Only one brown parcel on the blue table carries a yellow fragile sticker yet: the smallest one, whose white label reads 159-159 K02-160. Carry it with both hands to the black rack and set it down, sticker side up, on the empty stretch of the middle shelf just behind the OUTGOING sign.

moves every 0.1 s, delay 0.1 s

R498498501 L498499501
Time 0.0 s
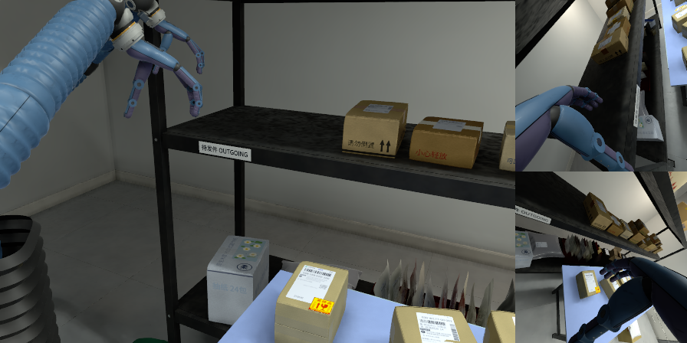C520 R445548476500600500595500530116t515473639i523611642m506611642r489611637e402552361 L434540594500600500405500470116t515527639i523389642m506389642r489389637e331539665

Rt500499500i500502499
Rt500493496i500509495m500505497r500502499
Rt500486492i500516490m500513492r500510495 L499498500
Rt500480486i500515489m500520487r500518488
Rt500485488i500514489m500514489r500519486
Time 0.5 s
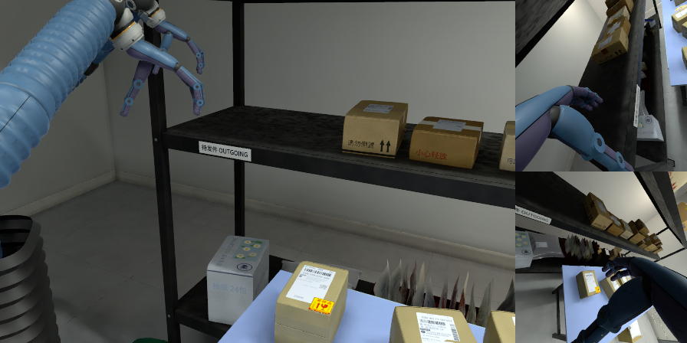C520 R445548476500600500595500530116t515459631i523625633m506623635r489621632e402552361 L434540594500600500405500470116t515527639i523389642m506389642r489389637e331539665

Ri500510492m500511491
Rt500496496m500506495r500508493
hold
hold
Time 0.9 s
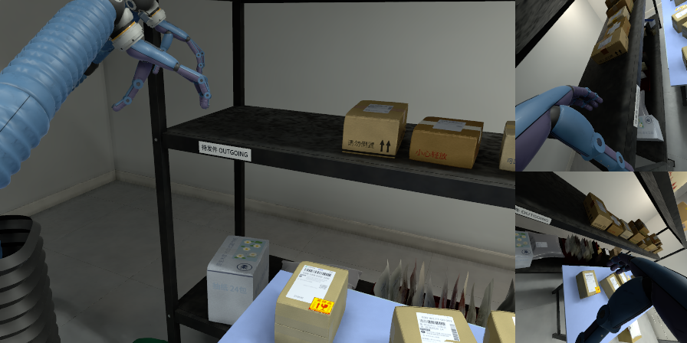C520 R445548476500600500595500530116t515451623i523635626m506634626r489635621e402552361 L434540594500600500405500470116t515527639i523389642m506389642r489389637e331539665

Rt500499498 Lt500501499i500498499
Lt500507496i500491495m500495497r500498499
Lt500515491i500487491m500489493r500490495
Lt500518488i500485489m500486490r500487491
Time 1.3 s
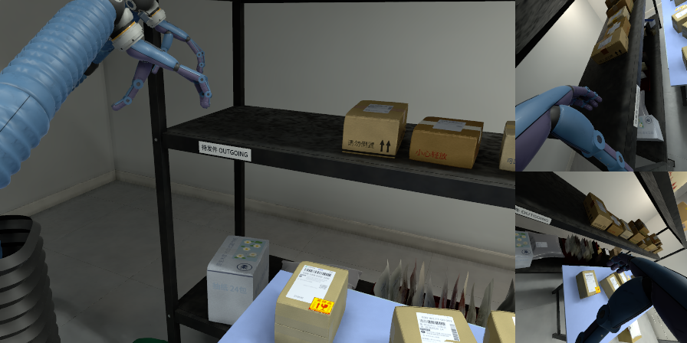C520 R445548476500600500595500530116t515451622i523635625m506635625r489636620e402552361 L434540594500600500405500470116t515531636i523384639m506387641r489387637e331539665

Lt500516487i500485488m500485488r500485489
Li500488491r500485488
Li500493495m500490493r500489491
hold
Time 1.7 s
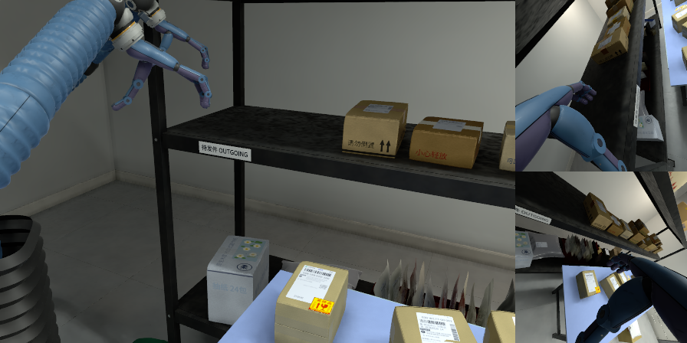C520 R445548476500600500595500530116t515451622i523635625m506635625r489636620e402552361 L434540594500600500405500470116t515549623i523366625m506369627r489367622e331539665

Lm500498500r500499500
R500499501500501500500 L497500500t500499500i500501500m500499500r500502503
R501499501501502501500 L495503498t500496503i500503502m500502501
R504500503503504503500 L492507494t500499502i500502502m500502502r500502501
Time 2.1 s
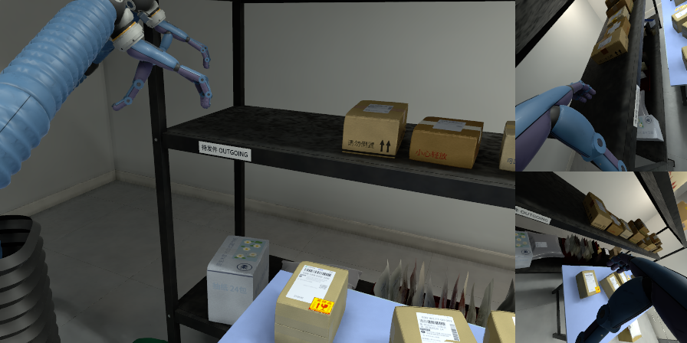C520 R446548476499600501596501529116t515451622i523635625m506635625r489636620e402552362 L433541593500600500405500470116t515548623i523366626m506366626r489367623e330539666

R507500505504506505500 L488512490t500499501i500501500m500502500
R511501507506509507500 L484519486t500494505i500504502m500503502
R514502508507512509500 L480524482t500499500i500501500m500501500
R516503509508514510500 L479528478499499499500t500496503i500503502m500502501e497507506
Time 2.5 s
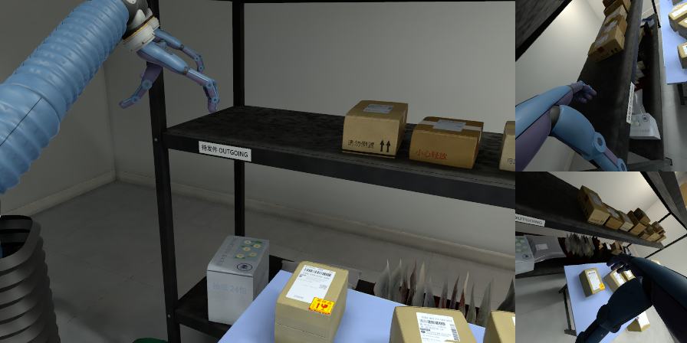C520 R449549479491599508598507519116t515451622i523635625m506635625r489636620e404552363 L429547589500600500405500470116t515545626i523369627m506369627r489367623e330541667

R517503509508514510500 L481531475497497496500t500504497i500498500m500499500e496507506
R517503508508515510500 L484533474495495495500t500501500i500499500m500500501
R518505508507515511500 L486535474494495495500t500504498m500499500
R519505509506515511500 L488536475494495494500
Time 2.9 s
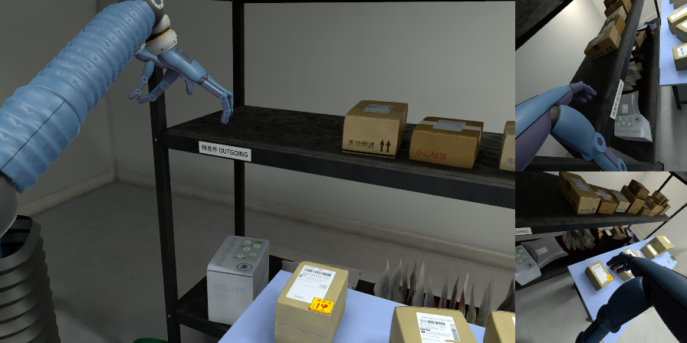C520 R456551483479595523598521500116t515451622i523635625m506635625r489636620e407553367 L422561578506600496406504465116t515546626i523368628m506369628r489367623e328544669

R519505509506515510500e508499511 L490537476495494494500e507510502
R518505508506515509500 L491538477495494494500e508509501
R518505507506516509500 L492538477494494494500e511511500
R519505507506516510500 L494539479494495494500e513514500
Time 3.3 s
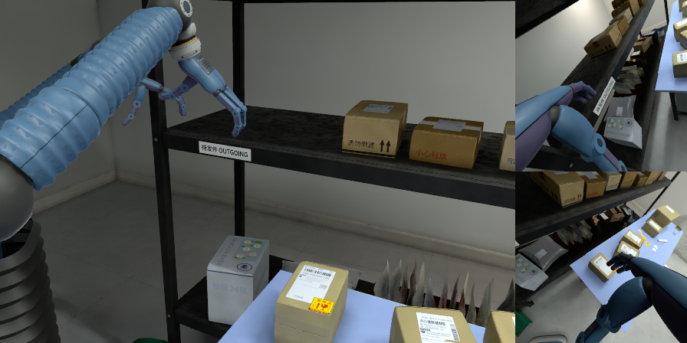C520 R465554487471588538590538479116t515451622i523635625m506635625r489636620e411552371 L419579566517598488411510456116t515547625i523368627m506368628r489367623e331549670

R520506507505516510500 L496541481495495494500e516515499
R520507507504516510500 L498542483495495494500e518517498
R519507507504516510500 L500542484494494494500e520519498
R519508507504516510500 L502543486494494494500e521520497
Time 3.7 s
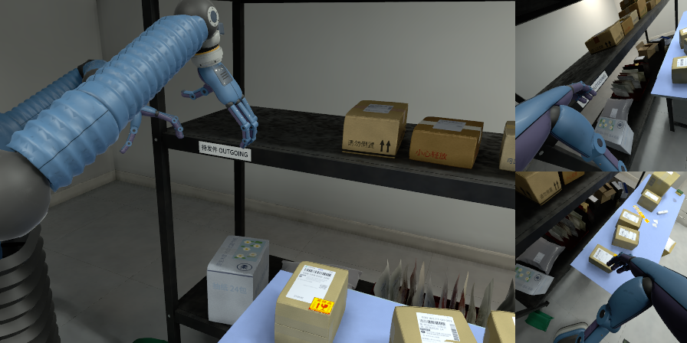C520 R473556490469581549578552464116t515451622i523635625m506635625r489636620e413553375 L419595559525595484415513449116t515547625i523368627m506368628r489367623e336553670

R519507506504516510500 L503543487495494493500e523522496
R519508505503517510500 L505544489495494493500e524526496
R520509505503517509500 L507544491494494494500e523528496
R520509505503516509500 L508543491494495494500e523530495
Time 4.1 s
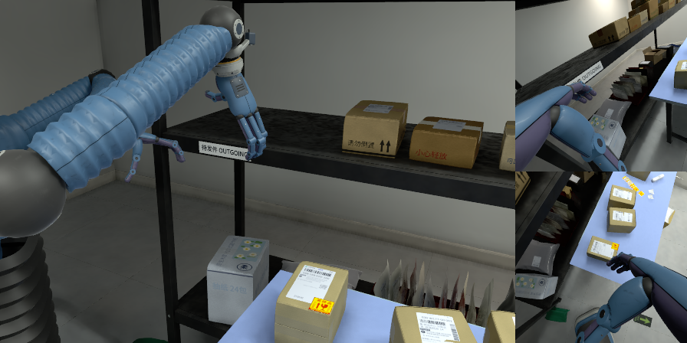C520 R482560493470574561559564451116t515451622i523635625m506635625r489636620e417554379 L422613553535591479421517441116t515547625i523368627m506368628r489367623e345561668

R520510504502516510500 L508544492495495493500e524532493
R519510503501517510500 L508544493495494493500e524534492
R519510504501517510500 L508543493494494493500e522536493
R519512503501517510500e507506510 L508544494494494493500e521539492
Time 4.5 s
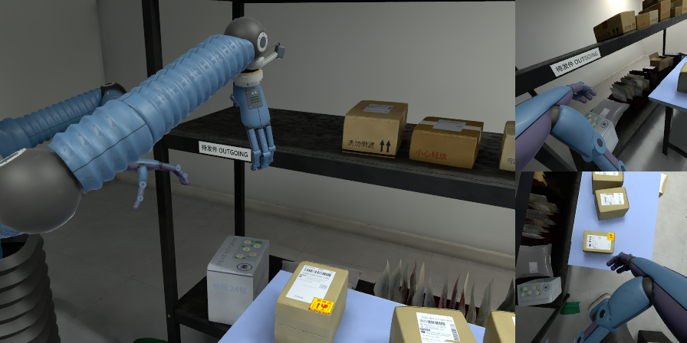C520 R491565495476568570536573441116t515451622i523635625m506635625r489636620e420555383 L426632549545586475428519433116t515547625i523368627m506368628r489367623e355573665

R519513503501517510500e510505513 L508545494495494493500e522541491
R518511502501517509500 L508543494495494493500e519539491
R518514502500517510500 L507546494494494494500e517543490
R518513501500516510500 L507544495494494493500e515542489
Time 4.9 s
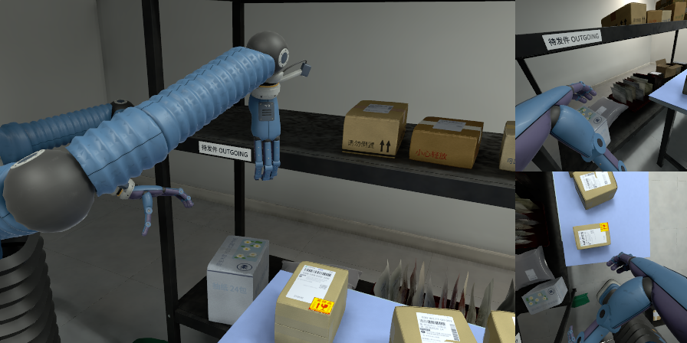C520 R501571496485564576509577437116t515451622i523635625m506635625r489636620e423556387 L431651546555579473436520426116t515547625i523368627m506368628r489367623e363589662

R518513501499516510500 L507542495495494493500e514541488
R517515500499517510500 L505537496496495494500e508545492
R516515500499517510500 L504530497496496495500e501549495
R516516500499517510500 L502522498497497497500e497544498
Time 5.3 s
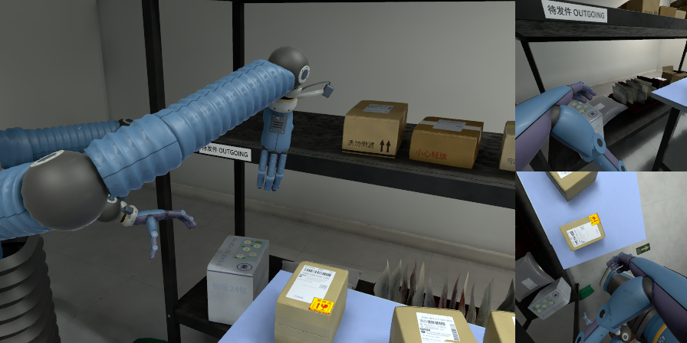C520 R509577496493562578482576437116t515451622i523635625m506635625r489636620e426558392 L434668544564572472444520420116t515547625i523368627m506368628r489367623e368606658

R516516500498516510500 L501513499498498498500e496534499
R515516499498516510500 L500506500e496520501
R514517498497517510500 L499501500499499499500e498509500
R514517497497517510500 L499498500
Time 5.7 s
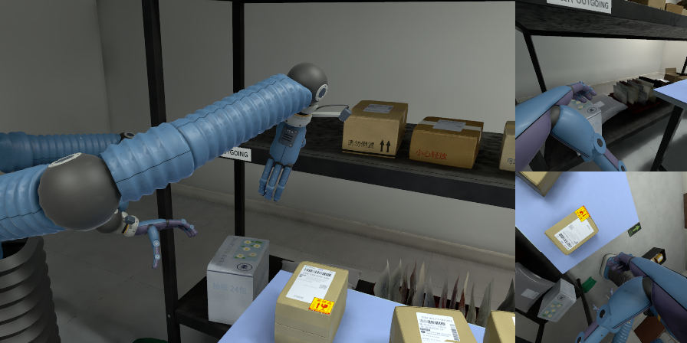C520 R517585495502564577456570443116t515451622i523635625m506635625r489636620e429561397 L435673544566569472446519418116t515547625i523368627m506368628r489367623e367620657

R513518497497516510500
R513519498497516510500
R513520498497516510500
R512519497496516510500
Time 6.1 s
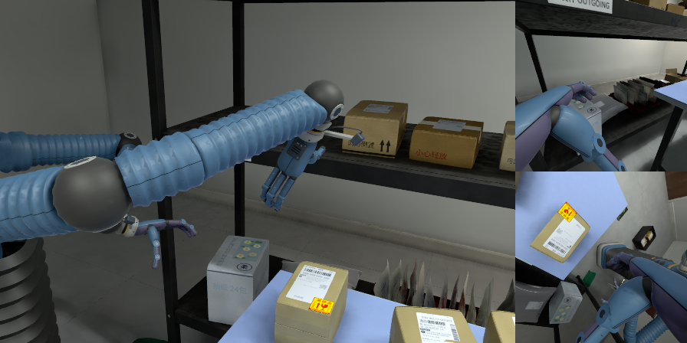C520 R524595493511569572432558455116t515451622i523635625m506635625r489636620e433564403 L435673544567569472447519417116t515547625i523368627m506368628r489367623e367621657

R510519496496516510500
R509520496496516510500
R509521495496516510500
R509521496496516510500
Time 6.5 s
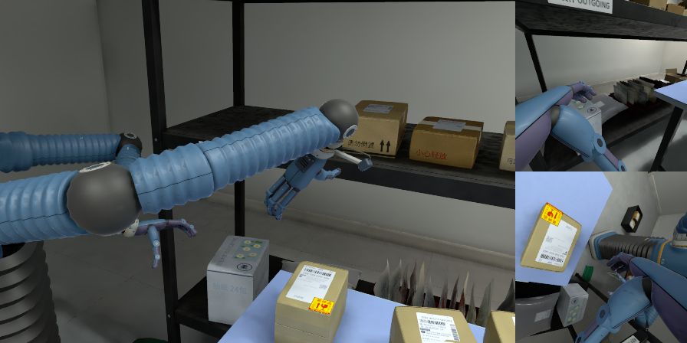C520 R529603491516574565417545468116t515451622i523635625m506635625r489636620e435567406 L435673544567569472447519417116t515547625i523368627m506368628r489367623e367621657

R508521496495516510500
R507521496495516511500
R506522495495515511500
R505522495495515511500
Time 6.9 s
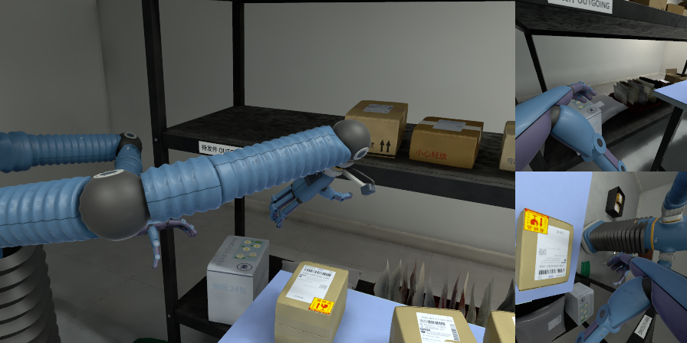C520 R533614489517581556405529487116t515451622i523635625m506635625r489636620e437572410 L435673544567569472447519417116t515547625i523368627m506368628r489367623e367621657

R505521495494515510500
R504522495494515510500
R504522494494515511500e507514518
R503523495494515511500e507515520
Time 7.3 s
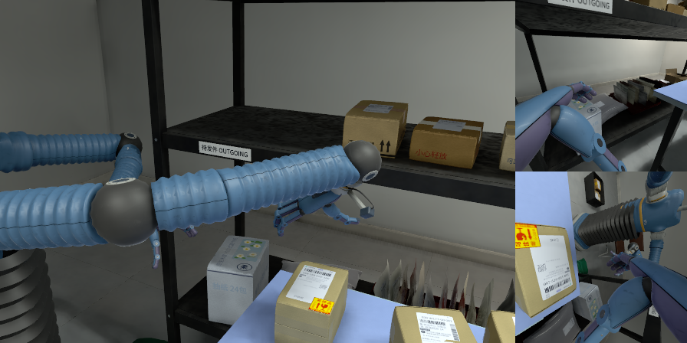C520 R536626485514589544401512509116t515451622i523635625m506635625r489636620e440578416 L435673544567569472447519417116t515547625i523368627m506368628r489367623e367621657

R502522495494515511500e506515519
R501522495494514511500
R501519495494513510500
R499517496495511508500
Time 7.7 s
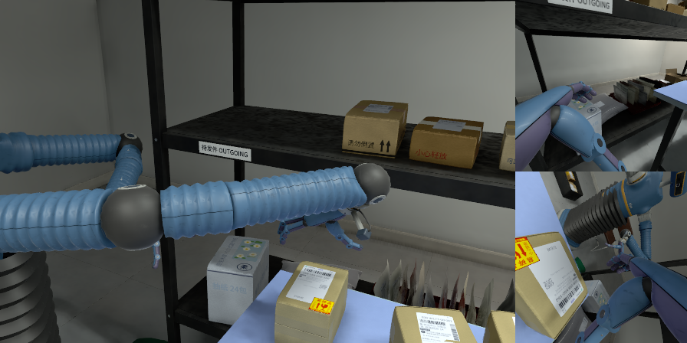C520 R537636482508594534404497529116t515451622i523635625m506635625r489636620e442583421 L435673544567569472447519417116t515547625i523368627m506368628r489367623e367621657

R499513497496509506500
R499508498497507505500
R498506499498504503500
R498502500499502502500
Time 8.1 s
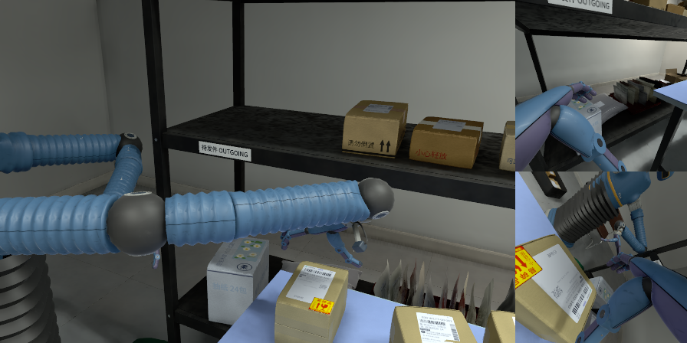C520 R537641481504596529408492538116t515451622i523635625m506635625r489636620e443586422 L435673544567569472447519417116t515547625i523368627m506368628r489367623e367621657

hold
hold
R498498500
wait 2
R497496501 L498497501
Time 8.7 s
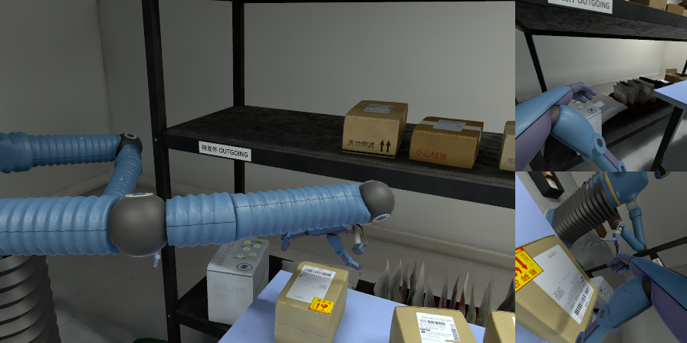C520 R537642481503596529408491539116t515451622i523635625m506635625r489636620e443587423 L435673544567569472447519418116t515547625i523368627m506368628r489367623e367621657

R496496501
hold
hold
hold
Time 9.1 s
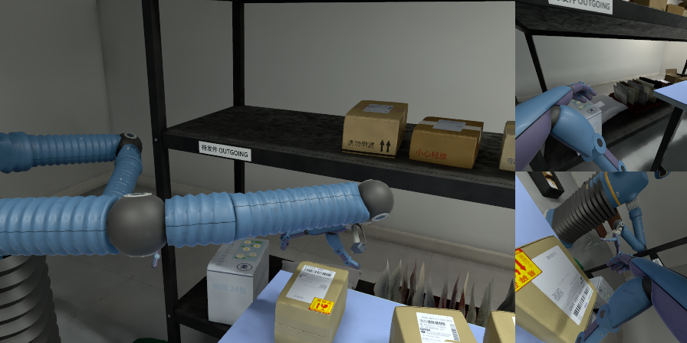C520 R536641481503596529408491539116t515451622i523635625m506635625r489636620e443586422 L435673544567569472447519418116t515547625i523368627m506368628r489367623e367621657

Le498505501
Le492520502
Le487534503
Le484541502
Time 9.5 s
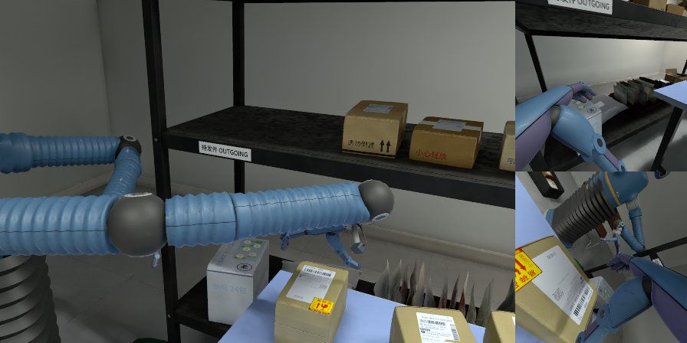C520 R536641481503596529408491539116t515451622i523635625m506635625r489636620e443586422 L435673544567569472446518418116t515547625i523368627m506368628r489367623e364628658

Le484542501
Le483541500
Le483540497
L499498500e483539496
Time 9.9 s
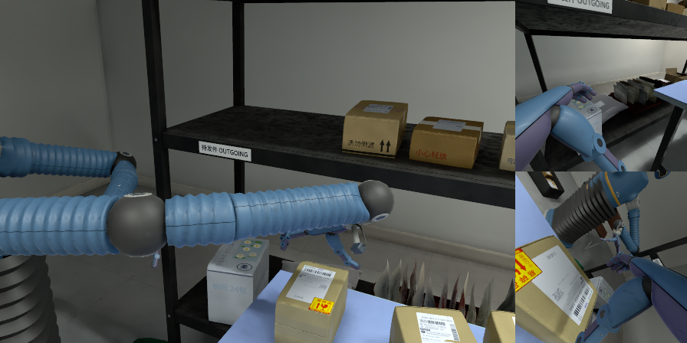C520 R536641481503596529408491539116t515451622i523635625m506635625r489636620e443586422 L435673544566569472446518418116t515547625i523368627m506368628r489367623e360641658

R498497500 Le483539494
Le483539493
Le482538491
Le482538490
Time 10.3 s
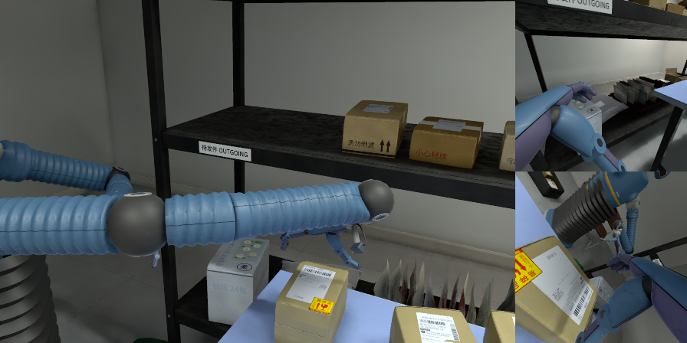C520 R536641481503596529408491539116t515451622i523635625m506635625r489636620e443586422 L435673544566569472446518418116t515547625i523368627m506368628r489367623e353656655

Le482537488
L499499501500500499500e481537487
Le481537485
Le481537482
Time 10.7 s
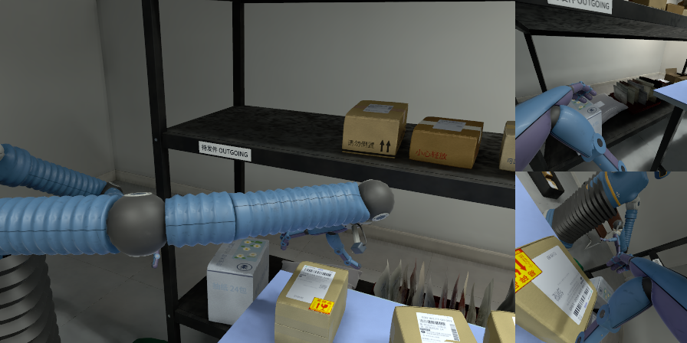C520 R536641481503596529408491539116t515451622i523635625m506635625r489636620e443586422 L435673544567569472446519418116t515547625i523368627m506368628r489367623e346671650

Le481536480
Le481535479
Le481534477
Le481534475
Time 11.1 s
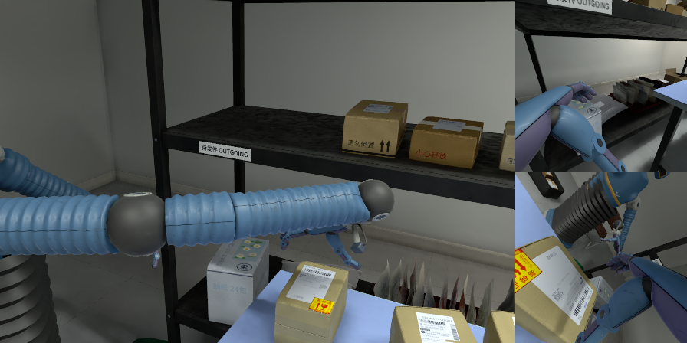C520 R536641481503596529408491539116t515451622i523635625m506635625r489636620e443586422 L435673544567569472446518418116t515547625i523368627m506368628r489367623e338686643

L499498500e481533473
Le480532471
Le480531469
Le480530467
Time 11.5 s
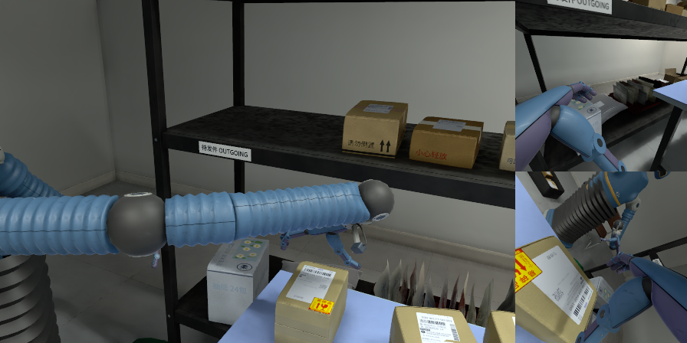C520 R536641481503596529408491539116t515451622i523635625m506635625r489636620e443586422 L435673544567569472446519418116t515547625i523368627m506368628r489367623e328703628

Le481529465
Le481528463
Le481526461
Le481524459
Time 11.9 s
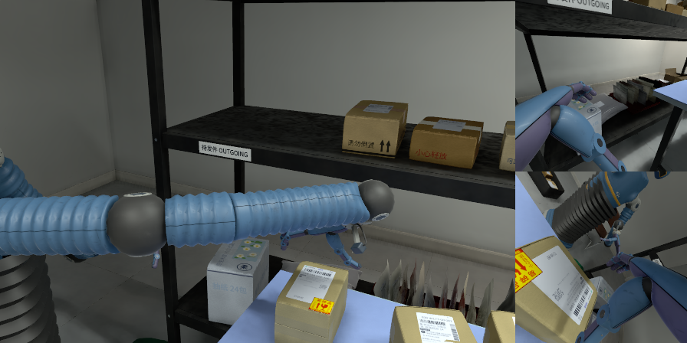C520 R536641481503596529408491539116t515451622i523635625m506635625r489636620e443586422 L435673544567569472446519418116t515547625i523368627m506368628r489367623e322712617

Le482522459
Le488514472
L499499501
hold
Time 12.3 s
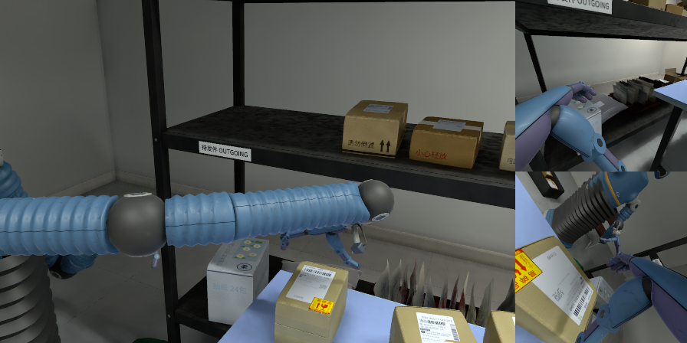C520 R536641481503596529408491539116t515451622i523635625m506635625r489636620e443586422 L435673544567569472446519418116t515547625i523368627m506368628r489367623e315720602

hold
hold
R498499500i500499500m500499500r500499501
R499502501t500502503i500496503m500496503r500496504 L501498496499499499500
R500508502t500505506i500492506m500493506r500492507 L503497491498498498500
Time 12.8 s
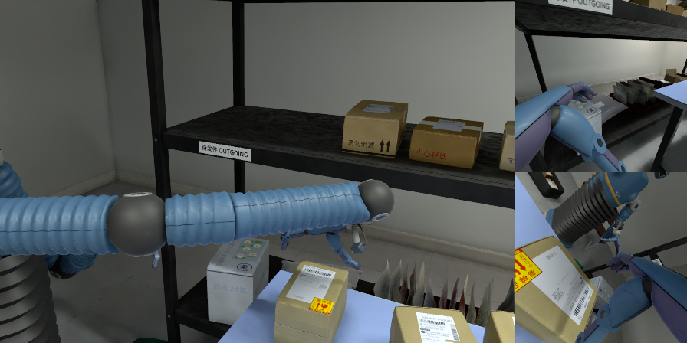C520 R536641481503596529408491539116t515451622i523635625m506635625r489636620e443586422 L435673544567569472446519418116t515547625i523368627m506368628r489367623e315720602

R501517503t500508509i500490509m500490509r500490508 L507495483497497497500e511501487
R502525504t500510509i500489509m500489509r500489508 L511494475496496495500e521496492
R501525505t500511507i500489508m500489508r500489508 L515492466494494493500e524497480
R500521506t500509505i500489507m500489507r500489507 L518492459493492491500e521502462
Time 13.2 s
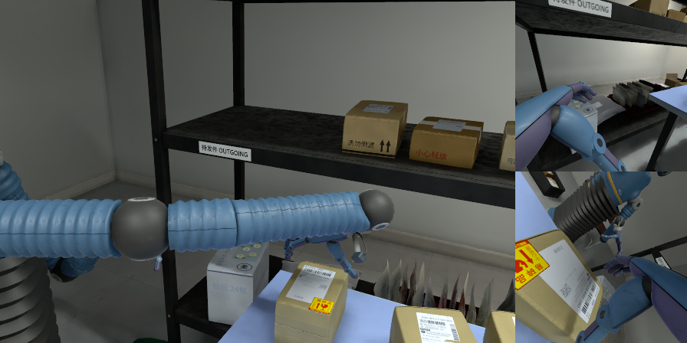C520 R537648481503596529408491539116t515461632i523624634m506624634r489625629e444591425 L438671537571565472451518415116t515547625i523368627m506368628r489367623e320720597

R499513504500501499500t500508504i500489506m500489506r500489506 L520490454492491490500e519503449
R498508503t500498499i500489503m500489503r500489503 L521490452492491490500e518501446
Rt500510505i500496501m500498500r500499500 L522489452491491490500e520497450
Rt500521508i500493501m500497499r500499500 L523491453491491490500e532489469
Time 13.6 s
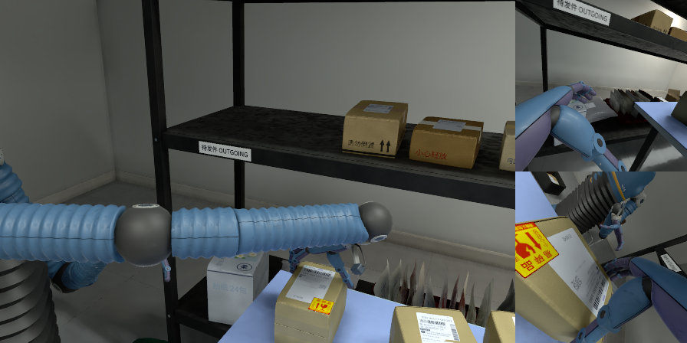C520 R538655483504596529409491540116t515466636i523614641m506614641r489614636e444594426 L447667519582552476464514408116t515547625i523368627m506368628r489367623e328721579

Rt500534511i499489502m500496499 L524493458492492490500e543481488
Rt501534511i499484503m500492501r500497501 L524493464493493491500e546476496
Rt501530509i499483503m500490501r500495501 L522494472494494493500e540477497
Rt501527507i499482503m500489501r500494501 L518495480496495495500e533479498
